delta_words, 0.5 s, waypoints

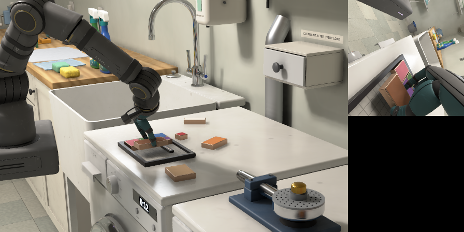R -84 481 1492, 28 95 13, -43 0 90, 24, tips 12 13 104, 13 62 105, 6 38 53. Base. Camera 1373, -1 27 96, 100 4 0

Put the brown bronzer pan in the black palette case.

R down 5 tipaway 1 cw 1 close 15t500511498i501489498m500500500 B500500500
